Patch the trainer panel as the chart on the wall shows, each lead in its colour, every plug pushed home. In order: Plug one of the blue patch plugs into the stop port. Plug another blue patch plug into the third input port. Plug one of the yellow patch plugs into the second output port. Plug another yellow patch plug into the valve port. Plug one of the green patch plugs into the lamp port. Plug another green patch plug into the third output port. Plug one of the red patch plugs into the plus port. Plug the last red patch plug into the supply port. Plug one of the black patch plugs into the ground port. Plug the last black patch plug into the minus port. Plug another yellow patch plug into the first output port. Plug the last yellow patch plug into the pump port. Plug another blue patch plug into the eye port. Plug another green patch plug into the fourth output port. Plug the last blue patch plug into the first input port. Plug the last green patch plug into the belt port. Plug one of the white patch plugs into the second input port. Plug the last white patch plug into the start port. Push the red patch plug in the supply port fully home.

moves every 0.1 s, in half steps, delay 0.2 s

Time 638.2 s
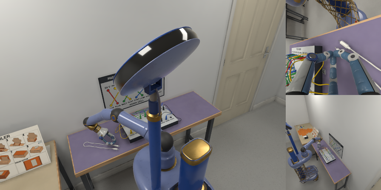C535 R426776493571568480435573518000t500492644i507503645m493504644e447694475

Rt500498502i503502502m498501502
R502500499502502499500t500494501i507504502m495503502
R502504499500508496500t500489501i511507502m490506502
R500510500499514494500
R503518501499510494500
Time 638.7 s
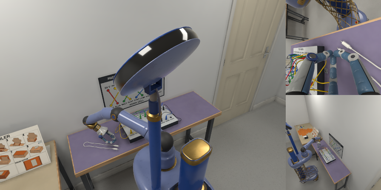C535 R426773493571568480435574518005t500489646i509505646m491505646e447693475

R504522500
R504524498
R504528498
R502526499
R502524499
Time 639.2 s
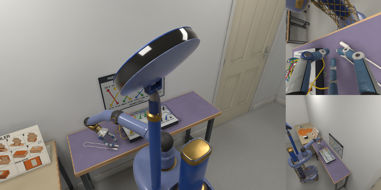C535 R427777492572565475439576522024t500480646i518510647m483510647e446700476

R500522500
R500520500
R500516500
R500510500
hold
